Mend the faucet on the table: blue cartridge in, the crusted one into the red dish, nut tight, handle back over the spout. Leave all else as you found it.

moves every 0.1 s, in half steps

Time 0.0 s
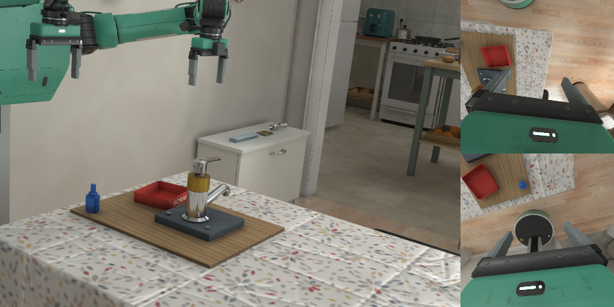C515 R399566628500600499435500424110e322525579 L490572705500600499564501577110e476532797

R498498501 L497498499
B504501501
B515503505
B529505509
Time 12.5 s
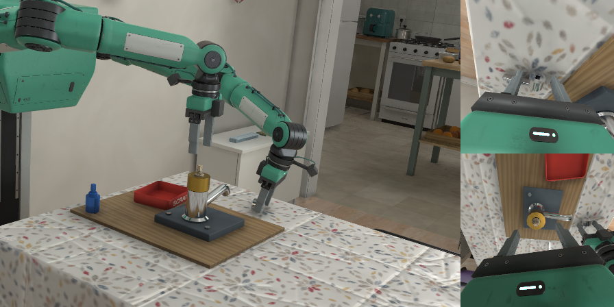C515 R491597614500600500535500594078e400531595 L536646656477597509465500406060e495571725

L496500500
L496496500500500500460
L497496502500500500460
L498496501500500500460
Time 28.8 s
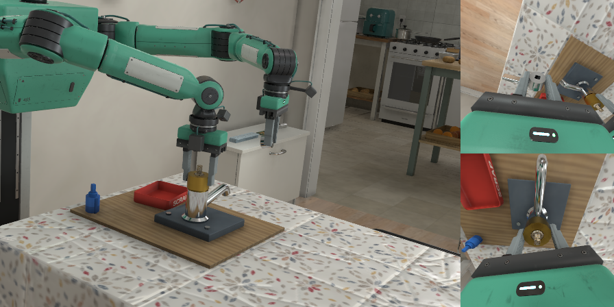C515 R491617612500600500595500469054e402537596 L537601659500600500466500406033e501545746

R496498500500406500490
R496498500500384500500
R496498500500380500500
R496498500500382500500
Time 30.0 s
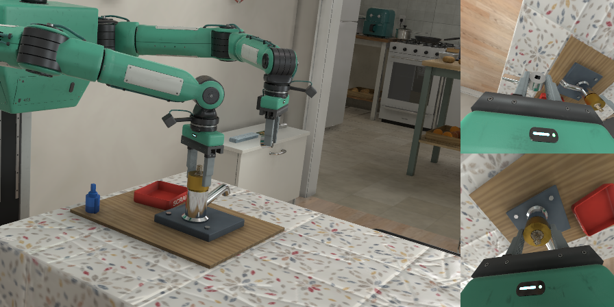C515 R491617612500600500431500572054e402545594 L537601659500600500466500406033e501545746

R496498500500382500500
R496498500502380499500
R496498500502382499500
R496498500500382500500e502506503
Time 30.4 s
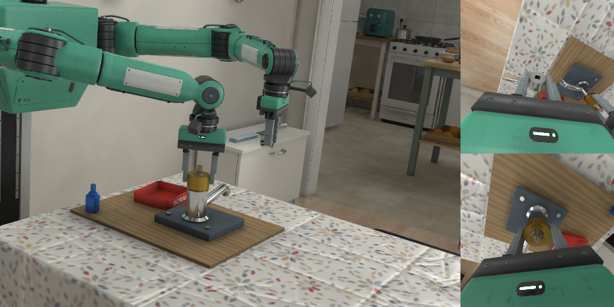C515 R491617612500600500400500491054e401547593 L537601659500600500466500406033e501545746

R496498500500382500500
R497498502500382500500
R497498502500386500500
R497498502500406500500
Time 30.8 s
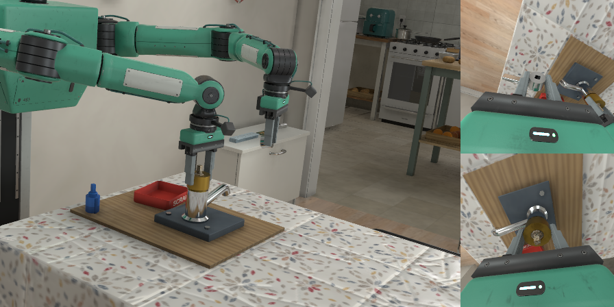C515 R491617612500600500442500419054e401548593 L537601659500600500466500406033e501545746

R496498500500432500500
R496498500500464500500
hold
hold
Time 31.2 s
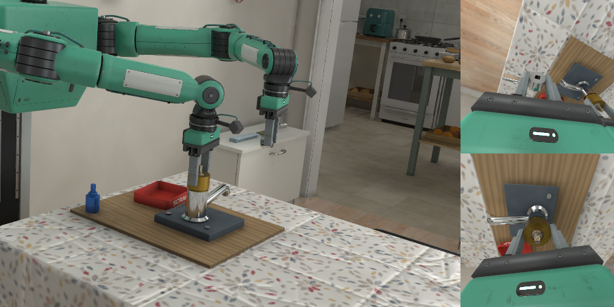C515 R491617612500600500462500407054e401549592 L537601659500600500466500406033e501545746

R497498502500500500522
hold
hold
hold
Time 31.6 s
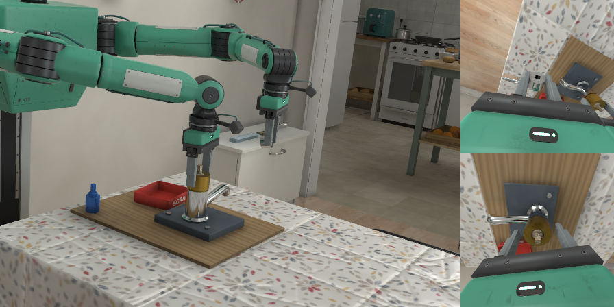C515 R491617612500600500462500407076e401549593 L537601659500600500466500406033e501545746

R497498499500508500500
R497496499500550500500
R497496499499596498500
R497498499499614498500
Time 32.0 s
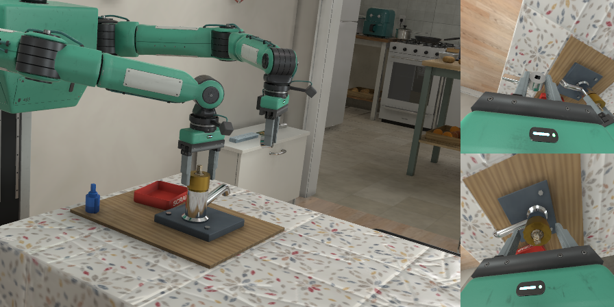C515 R491617612500600499424500436076e401548593 L537601659500600500466500406033e501545746

R497498499502618499500e506492506
R497498499502618499500
R496498500500618500500
R497498502500618500500
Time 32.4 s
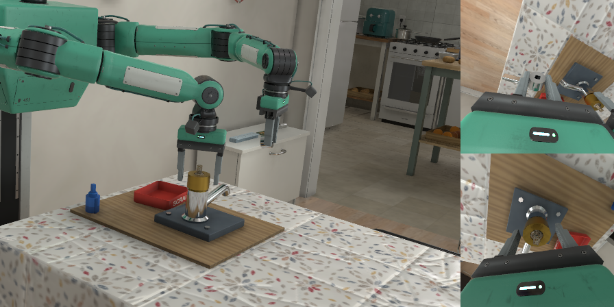C515 R491617612500600500402500519076e401546593 L537601659500600500466500406033e501545746

R498496501500618500500
R497498499500618500500
R496498500500618500500
R496498500500620500500
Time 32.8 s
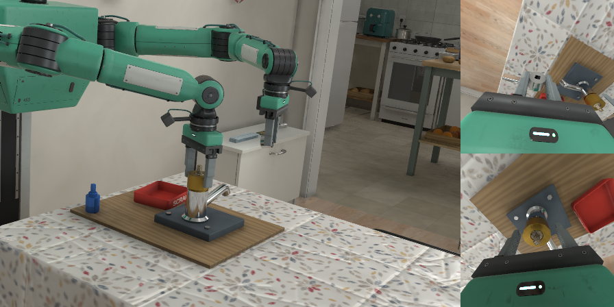C515 R491617612500600500454500589076e401545593 L537601659500600500466500406033e501545746

R497498499500618500500
R497498499500618500500e505488509
R498498501500618500500
R497496499500618500500
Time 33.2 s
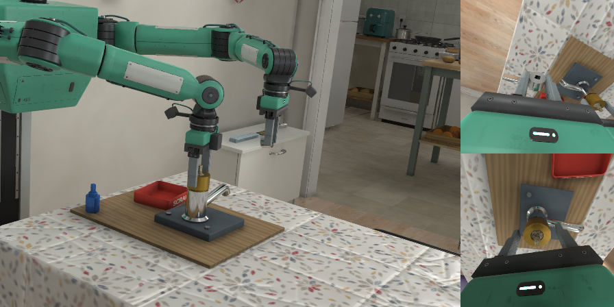C515 R491617613500600500541500591076e402542594 L537601659500600500466500406033e501545746

R497498499500618500500
R496498500500618500500
R496498500500618500500
R497498499500618500500
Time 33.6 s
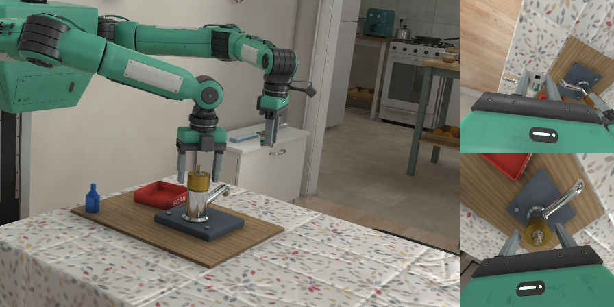C515 R491617612500600500597500525076e402540595 L537601659500600500466500406033e501545746

R497496499500614500500
R497498499500596500500
R496498500500570500460
R497498499500536500460
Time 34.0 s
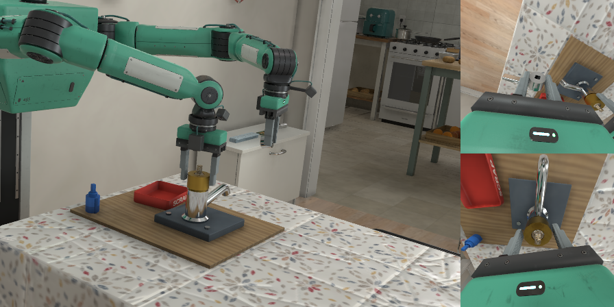C515 R491617612500600500593500463055e402537596 L537601659500600500466500406033e501545746

R497498499500512500460
R497498502500502500490
R497498502500490500490
R497496502500448500490
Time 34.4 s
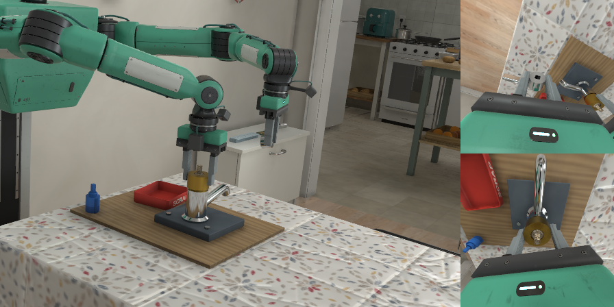C515 R491617612500600500595500468054e402537596 L537601659500600500466500406033e501545746

R497496502500406500500e503514501
R497496502500384500500
R497494502500380500500
R495494503500380500500
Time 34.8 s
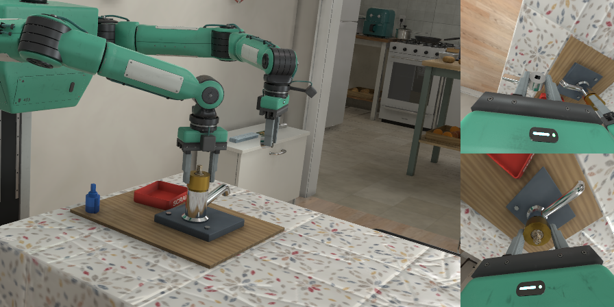C515 R491617612500600500587500550054e402540595 L537601659500600500466500406033e501545746

R495494503500382500500
R494494501499380498500
R494494501499380498500e505510502
R494494501500380500500
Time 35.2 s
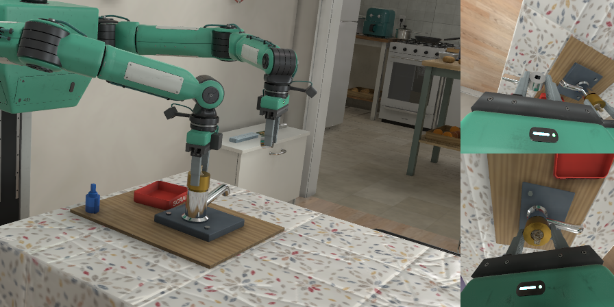C515 R491617612500600500515500599054e402542594 L537601659500600500466500406033e501545746

R494494501500380500500
R494494501500380500500
R494494501500380500500
R494494501500380500500
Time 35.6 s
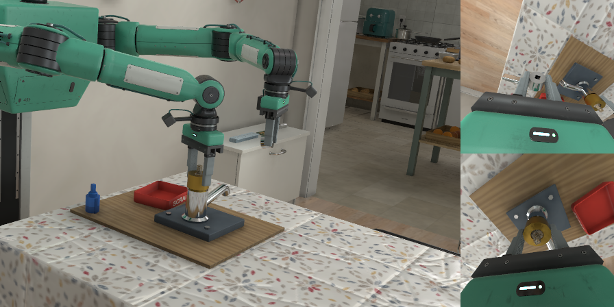C515 R491617612500600500432500573054e401545593 L537601659500600500466500406033e501545746

R496494500500380500500
R496494500500382500500
R496494500500382500500
R496494500500382500500e502506503
